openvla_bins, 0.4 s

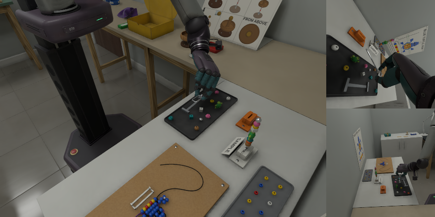R 124 -44 626, -27 91 31, 48 41 -78, 9, tips 15 30 124, 15 63 125, 7 44 63, -10 41 57, -22 41 52. Camera 477, -4 -73 -68

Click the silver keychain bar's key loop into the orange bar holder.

147 126 117 129 186 116 0 128 128 128 128 128 128 128 128 128 128 129 127 128 128 128
